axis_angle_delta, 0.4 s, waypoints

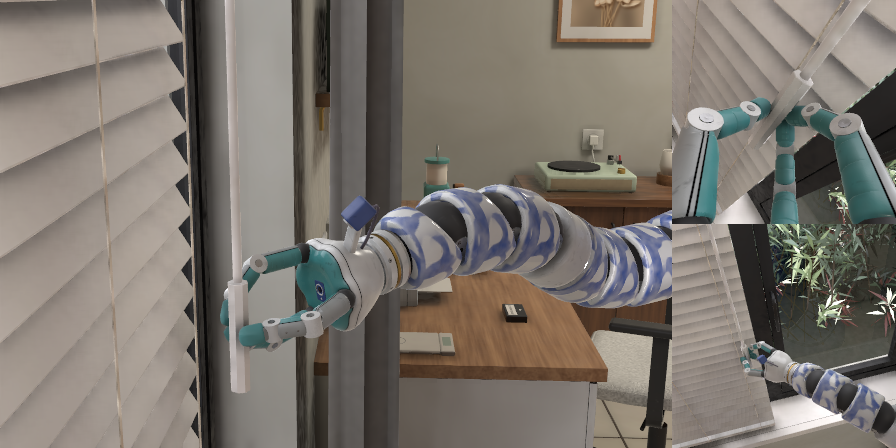R 172 773 1216, 7 98 -18, 100 -8 -1, 11, tips 0 -22 147, 8 6 144, -7 5 144. Camera -456 1220 1503, 72 -64 -25, -67 -75 0

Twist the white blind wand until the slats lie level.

position: -0.3 -0.2 0.1; rotation: 0.02 -0.03 -1.00 19.8; gripper: 0.0; thumb: 0.0 1.5 -0.7; index: -0.4 -1.1 -0.5; middle: 0.1 -1.0 -0.3
